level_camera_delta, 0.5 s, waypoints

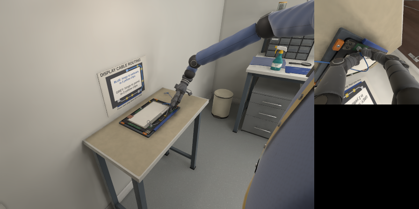R 71 601 945, -52 66 -54, 16 -55 -82, 45, tips 0 -19 181, 15 -5 168, -15 102 174. Base. Camera 1468, -3 52 85, 100 5 0

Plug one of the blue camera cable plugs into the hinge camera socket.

R499501499500500500486t500505498i500492495m500500500 B500500500
